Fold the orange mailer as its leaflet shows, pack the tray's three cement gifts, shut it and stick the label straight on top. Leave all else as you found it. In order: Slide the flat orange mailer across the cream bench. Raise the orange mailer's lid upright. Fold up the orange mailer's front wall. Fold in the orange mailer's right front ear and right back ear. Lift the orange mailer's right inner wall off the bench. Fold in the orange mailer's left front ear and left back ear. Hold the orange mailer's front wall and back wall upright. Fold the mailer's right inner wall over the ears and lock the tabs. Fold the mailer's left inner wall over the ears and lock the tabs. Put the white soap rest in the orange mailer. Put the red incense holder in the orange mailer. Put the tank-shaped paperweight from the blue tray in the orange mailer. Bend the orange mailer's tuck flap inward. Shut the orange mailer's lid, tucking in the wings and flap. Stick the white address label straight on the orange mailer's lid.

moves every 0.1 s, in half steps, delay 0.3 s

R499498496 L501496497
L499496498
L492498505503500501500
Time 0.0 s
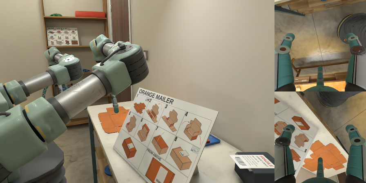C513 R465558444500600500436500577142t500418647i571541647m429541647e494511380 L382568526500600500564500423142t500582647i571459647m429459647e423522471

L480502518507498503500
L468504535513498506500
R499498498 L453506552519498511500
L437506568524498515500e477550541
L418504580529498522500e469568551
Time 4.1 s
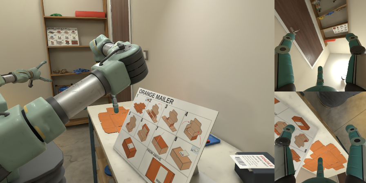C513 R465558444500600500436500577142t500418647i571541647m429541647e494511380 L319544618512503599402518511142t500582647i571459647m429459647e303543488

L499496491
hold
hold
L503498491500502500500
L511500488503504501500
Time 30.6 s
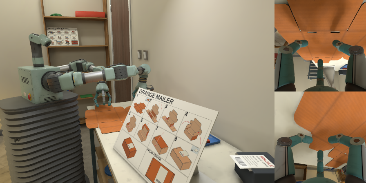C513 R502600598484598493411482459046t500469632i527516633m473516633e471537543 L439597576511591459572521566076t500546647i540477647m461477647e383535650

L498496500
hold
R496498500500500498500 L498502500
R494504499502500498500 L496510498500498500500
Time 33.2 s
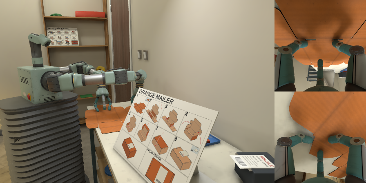C513 R499611600491600496411490456046t500469632i527516633m473516633e472544540 L439605576512591460571520567075t500545646i539475646m461477647e384540649

R487502495498500502500 Lt500504501
R492500497493502511500t500500501
R494498499488500522500 Li504508502
R496496498485500528500t500503501 Lt500504501
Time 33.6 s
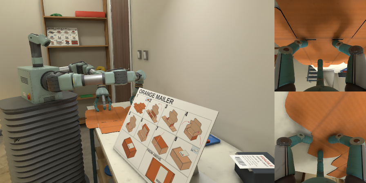C513 R497611600491600496411490455046t500468632i527515632m473516633e472544539 L439605576512591460571520568075t500545647i539476646m461477647e384540649

R496496498483500530500
R496492498484500532500
R496490498484500532500t500504500
R496488497485502530500t500505500 Li505508501
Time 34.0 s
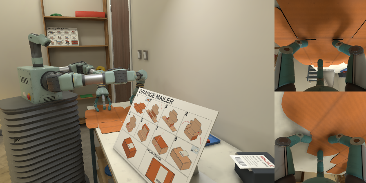C513 R497610600483598492412481456048t500466633i527516633m473516633e471544544 L439605576512591460571520568075t500546647i539476647m461477647e384540649

R494486499488502522500t500506499
R492484499 Li505509501
R490480497497500506500t500507498
R487472495t500507498
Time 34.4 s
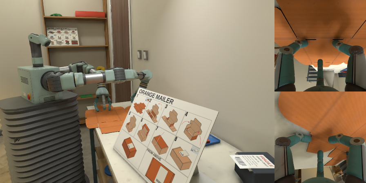C513 R497608600467593483417463458048t500466634i527516633m473516633e467545560 L439605576512591460571520568075t500545647i539476647m461477647e384540649

R485464496t500508497
R481458494
R479452494t500509497 Lt500505500
R475450493t500510497 Li505510500
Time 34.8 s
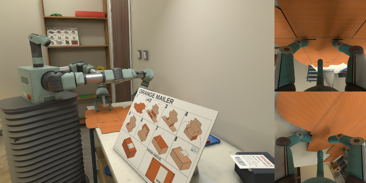C513 R497605600462591481419458459048t500466634i527516633m473516633e464545567 L439605576512591460571520568075t500545647i539476647m461477647e384539649

R475450493
R471450491t500511497
R467452492 Li505510501
R463452490
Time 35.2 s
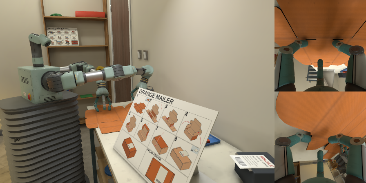C513 R496598599463591481419458459048t500466634i527516633m473516633e465539563 L439605575512591460571521568075t500546646i539477647m461477647e384539649

R462456488
R462458488t500507500 Li506510501
R467464490 Lt500504502
R477476493t500502501
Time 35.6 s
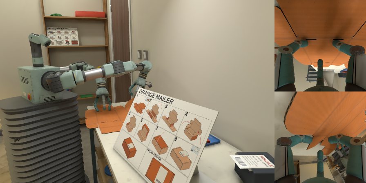C513 R493589599463591481419459459045t500470632i527516633m473516633e466532558 L439605575512591460571521568075t500546646i539477646m461477647e384540649

R487488495t500497501 Lt500503502
R500504500500502500500t500494501
R510518503502500498500t500494500
R519534506503500494500t500496500 Li506509502
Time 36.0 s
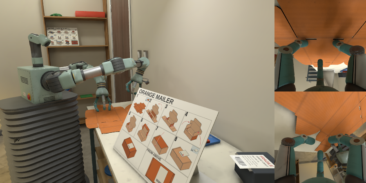C513 R488583597462591481419458459041t500476632i527516633m473516633e467528552 L439605575512591460571520568075t500546647i539477646m461477647e384540649

R525544507505500491500
R529550509507500489500
R531552508507500487500
R529550509506500485500
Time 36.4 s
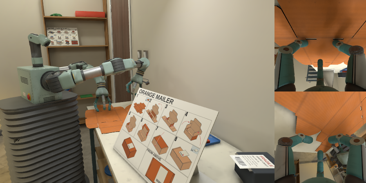C513 R489585597463591482418459459046t500470633i527516633m473516633e467529552 L439605575513591460570520568075t500546647i540477646m461477647e384539649

R527550509506500485500 Lt500503500
R523546507508500485500
R523542505508500487500 Li506508501
R519532506507500489500
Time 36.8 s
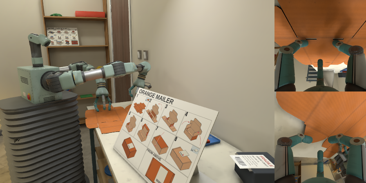C513 R494594599469594485416466458046t500469633i527516633m473516633e468535553 L439605575512591460570520568075t500546647i539477647m461477647e384539649

R515522504505500491500 Lt500502501
hold
R502504502
hold
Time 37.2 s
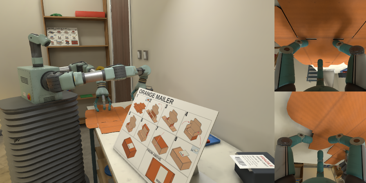C513 R499602600477597489414474457046t500469633i527516633m473516633e469539551 L439605575511591460571521568075t500546646i539477647m461477647e384540649

Li507508501
Li507508500
hold
hold
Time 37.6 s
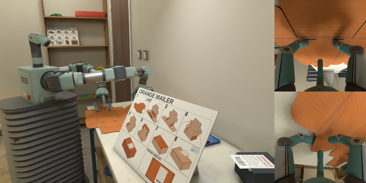C513 R500603601479597490413477457046t500469633i527516633m473516633e469540551 L439605575512591460571521568075t500546647i539477647m461477647e384540649

Lt500502501
R500500498
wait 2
R508500499496484498500 L496514500i507509501
R516500500492464499500 L496500500
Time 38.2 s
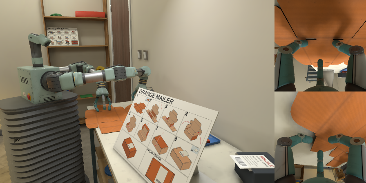C513 R500603601479597490413477456046t500469633i527516633m473516633e469540551 L439605575512591460570520568075t500546647i540477646m461477647e384540649

R526502501486438498500 L496482500
R534502500483420496500 L497464508500502502500t500501500
R538502499481408496500 L488462538510502503500
R538500497481404496500 L478472569523500505500t500498499i496494500
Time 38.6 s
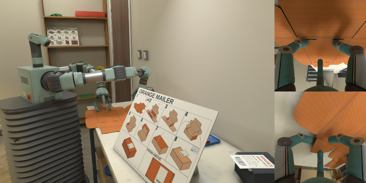C513 R501604600480597487417476450046t500469633i527516633m473516633e469540554 L439605575512591461570520568075t500546647i540478646m461477647e384539649

R538500495479402496500 L470490600533500508500i494493500
R537502493479402494500 L468500619540500511500i494493500
R539504493479402494500 L469504627542500513500
R537504491481406496500 L469506625542500513500
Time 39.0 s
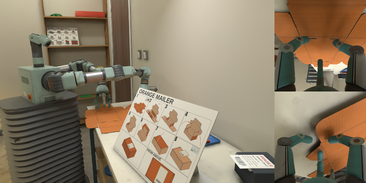C513 R509605600492595470449471419046t500469633i527516633m473516633e463541567 L438601581510593465570518569077t500547647i545484647m461477647e382534650

R531502488486424498500 L472510604535500510500
R522500483490448497500 L477516577527500507500
R513498478 L486530548517500504500
R507498475498488498500 L491540525510500503500
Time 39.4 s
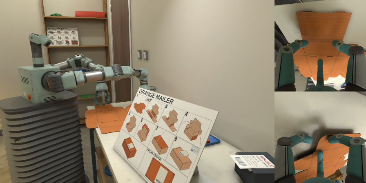C513 R517606599514591461498461408046t500469633i527516633m473516633e463540569 L433602602504599487569507572075t500546646i540477647m461477647e378524653

R503498475 L495540511
R500496480 L496532502
R498486486
R495476495 L496520500
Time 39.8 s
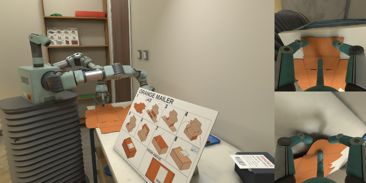C513 R521606596524589461518456412046t500469633i527516633m473516633e465538563 L430606612500600499569500572075t500546646i540477647m461477647e377523653

R494458497502500502500
R490442497504500503500
R483424494510500503500
R475412491515498504500
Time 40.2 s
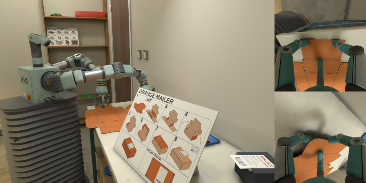C513 R521605593525589462519457412046t500469633i527516633m473516633e466536560 L430608613500600500569500572075t500546646i540477646m461477646e378524653

R464400488517498504500
R454392485517498506500 Lm499500502
R442388483515498506500 Lt500501501
R431386480511498511500
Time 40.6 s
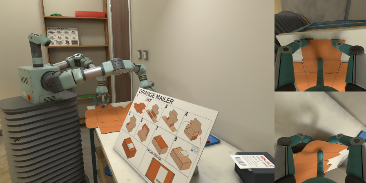C513 R519594593524591466520461410046t500469633i527516633m473516633e466528555 L430608613500600500569500572075t500545646i540477646m461477646e378524653

R421390477506500513500
R412394474500500518500t500500499
R402404474497500523500 Li499500502
R394414471493500527500
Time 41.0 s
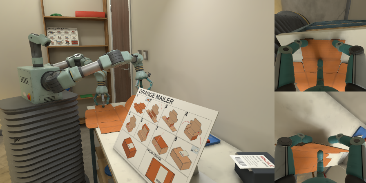C513 R510576590521594475523470407046t500469633i527516633m473516633e465515543 L430608613500600500569500572075t500545647i540477646m461477646e378524653

R388426469491500529500
R383436468490500531500
R379446466490500533500t500501500e483468476 Lm498500502
R375456465488502536500
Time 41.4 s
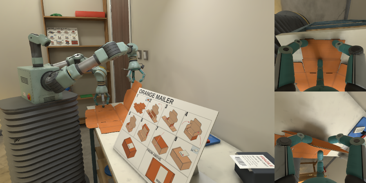C513 R494560586510596474526472407047t500468632i527516633m473516633e461504536 L430608613500600500569500572075t500545647i540477646m461477646e378524653

R371470463486500538500
R369484463484500538500
R369498463482498538500
R371510465483498540500 Lt500502499m498500501
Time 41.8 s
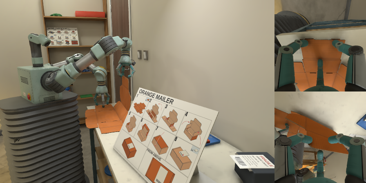C513 R474550580493595469531473409046t500469632i527516633m473516633e457497531 L430608613500600500569500572075t500545647i540477647m461477647e378524653

R375526465485500540500
R379540464488500538500 Lt500501500
R383554462493500527500 Lt500499500i500500501
R385564462496500515500
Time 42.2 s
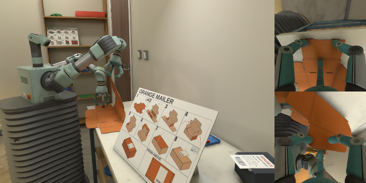C513 R452549573473588460538472412046t500469632i527516633m473516633e458497527 L430608613500600499569501572075t500546647i540477647m461477647e378524653

R391578463495500507500t500499500
R399590468494498501500 Lt500499500
R414600472494498501500t500499501 Lm497499501
R427602477494496499500e518554534
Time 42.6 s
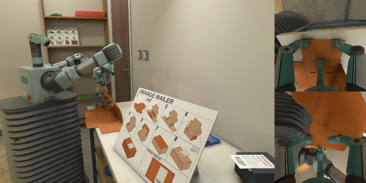C513 R432557567459580456543474414046t500469632i527516633m473516633e464509524 L430608613499600499569501572076t500547646i540477647m461477647e378524653

R443590481
R456574485496498498500t500500501
R475546493
R488522497t500500501
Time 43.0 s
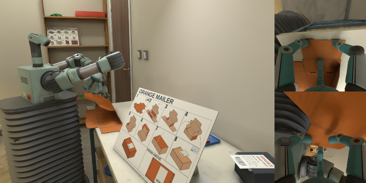C513 R417573562460578452545471415047t500469633i527516633m473516633e468519527 L430608613499600499569501572075t500546646i539477646m460477646e378524653

R496506500500500500500
hold
Rt500499501 Li500499501
R498498500
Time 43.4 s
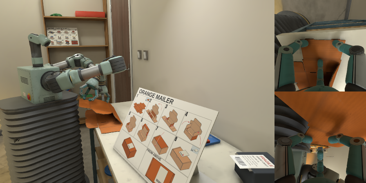C513 R411583560461577450545469416046t500469633i527516633m473516633e470524531 L430608613499600499569501572075t500546646i539477646m460477646e378524653

R506486501
R519462506502502502500
R538430514504504502500 Lt500500501
R557400519506504501500
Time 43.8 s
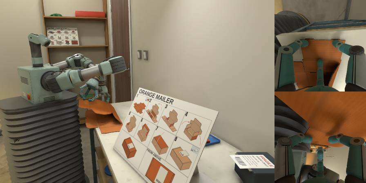C513 R411583560461577450545469416047t500468634i527516633m473516633e470525531 L430608613499600500569501572075t500546646i539477646m460477646e378524653

R578386525508504499500
R596384529507504495500e471428475 Li501500501
R611394533507502491500e467422490
R621404536506502485500e461416507 Lt500501500m497499502
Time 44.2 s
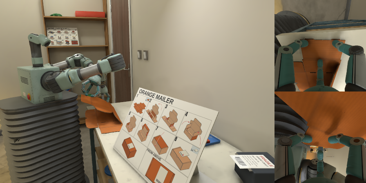C513 R417574562459578452544471415047t500468634i527516633m473516633e468520526 L430608613500600500569500572075t500545647i539477646m460477646e378524653

R626418539508502479500e458416517
R632436539511502471500t500501499 Li501500502
R631452537514500464500t500501498
R629462533516500462500
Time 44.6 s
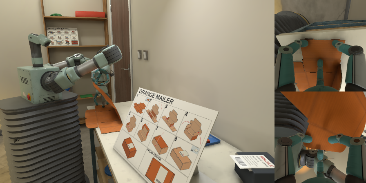C513 R434556567461582457541474413047t500468634i527516633m473516633e463508523 L430608613500600500569500572075t500545647i540477646m460477646e378524653

R614462527516500462500 L498516500
R597456521518502464500 L498506500
R560450513522492467500 L498492500i501500501
R513446505525474475500 L496476498
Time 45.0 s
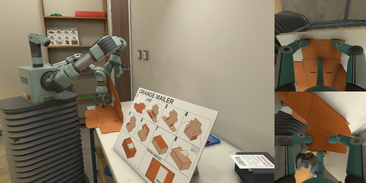C513 R456547573475590464536474410046t500469633i527516633m473516633e457497526 L430608613500600499569501572075t500545647i539477647m461477647e378524653

R466450498528450481500 L494456501
R427460497527428489500 L490434501i500500499m500501499
R407472497523414493500 L483420508m502501499
R401484500518404496500 L476410515m502501499
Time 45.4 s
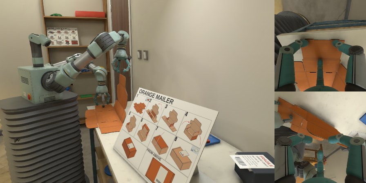C513 R469540576493597475535479409046t500469633i527516633m473516633e454492524 L430607613499600500569501572077t500546647i540477648m459476648e378523653

R406494503512400497500 L474410519
R414502506505398495500 L476420517
R424504507502404496500 L481442512
R438506505500418498500
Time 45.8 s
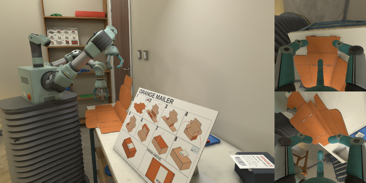C513 R457535576507599489571488431046t500469633i527516633m473516633e452491514 L428595614500600501569500572076t500546647i540477647m460477647e374515654

R456504503500442498500
L496494500
R488500501500488500500
R494498501
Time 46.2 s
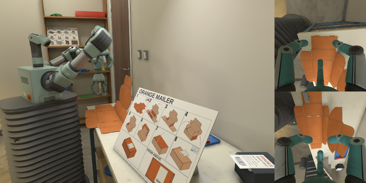C513 R444535578514599498597486479046t500469633i527516633m473516633e452491512 L425584616500600500569500572076t500546647i540477647m460477647e369509656

hold
hold
hold
hold
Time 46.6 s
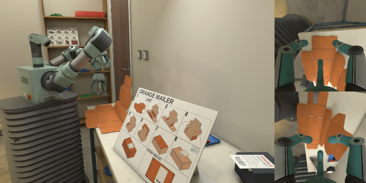C513 R441536578514599499599486493046t500469633i527516633m473516633e452491512 L425584617500600500569500572076t500546647i540477647m460477647e369508656

B498499497
B493496486
B486491472
B479486457
B472483445
B467481435
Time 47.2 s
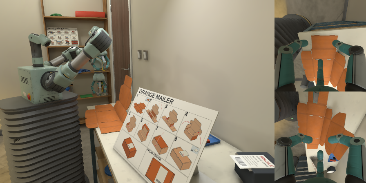C513 R441536576514599499599486491046t500469633i527516633m473516633e451491509 L425584615500600500570500571076t500546647i540477647m460477647e370508654

L497498497 B464479429
B463478427
B463479428
B465480431
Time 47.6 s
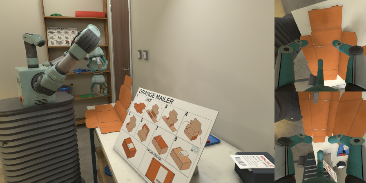C513 R439536546514599497596486476046t500469633i527516633m473516633e438491479 L430584587500600500580500559076t500546647i540477647m460477647e381508635

B469482438
B475485449
B481488462
B488492476
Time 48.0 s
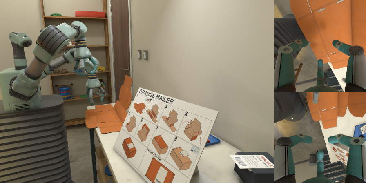C513 R429536506513599494589486456046t500469633i527516633m473516633e414491442 L428584548500600501591500541076t500546647i540477647m460477647e391508606

B496497490
hold
hold
hold
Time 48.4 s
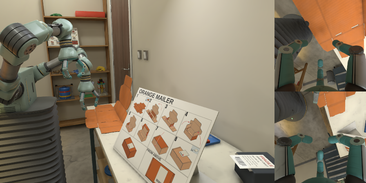C513 R419536486512599493583486446046t500469633i527516633m473516633e397491424 L423584527500600501595500530076t500546647i540477647m460477647e394508590

hold
hold
hold
hold
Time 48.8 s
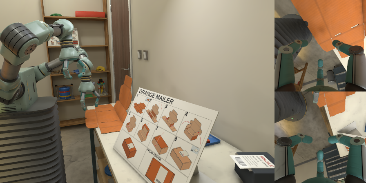C513 R420536487512599492583486446046t500469633i527516633m473516633e397491424 L424584528500600500596500530076t500546647i540477647m460477647e394508589

hold
hold
hold
hold
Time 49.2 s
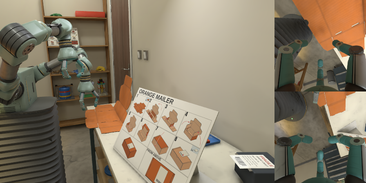C513 R419536486512599493583486446046t500469633i527516633m473516633e396491423 L424584527500600500596500529076t500546647i540477647m460477647e394508589

E503501
E520501
E550502
E584504
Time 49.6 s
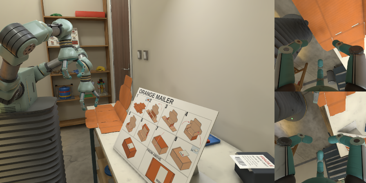C513 R419536486512599493583486446046t500469633i527516633m473516633e396491423 L424584528500600500596500529076t500546647i540477647m460477647e394508589

E611505
E625506
E622505
E602504
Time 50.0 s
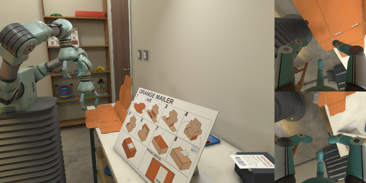C513 R419536486512599493583486446046t500469633i527516633m473516633e396491423 L424584528500600500596500529076t500546647i540477647m460477647e394508589

E568503
hold
hold
hold
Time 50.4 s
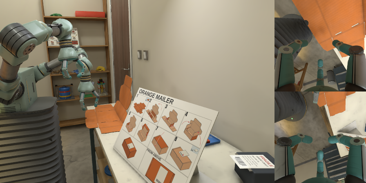C513 R419536486512599493583486446046t500469633i527516633m473516633e396491423 L424584528500600500596500529076t500546647i540477647m460477647e394508589

hold
hold
hold
L509498518494500497500t500498500i498501500m502501500
